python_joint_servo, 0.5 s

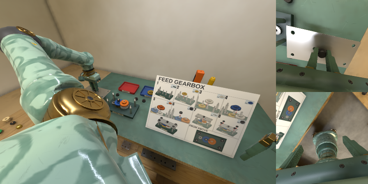R joints 123 18 -96 107 -101 102 -126, 410 -26 249, 0 0 -100, 0 -100 0, 110. L joints 59 122 -92 84 137 -68 11, 129 721 96, 0 -1 -100, -63 77 0, 21. Torso joints 278. Base. Head 62 39. Camera 131 77 524, 37 69 -63, 88 -47 0
right.servo_j([2.147, 0.320, -1.683, 1.863, -1.756, 1.787, -2.192])
right.gripper.move(0.110)
left.servo_j([1.035, 2.129, -1.598, 1.470, 2.394, -1.185, 0.200])
left.gripper.move(0.021)
torso.move(0.278)
base.move(0.000, 0.000, 0.000)
head.move(1.082, 0.677)

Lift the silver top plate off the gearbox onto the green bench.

left.servo_j([1.111, 1.995, -1.809, 1.347, 2.381, -1.021, 0.083])
left.gripper.move(0.000)
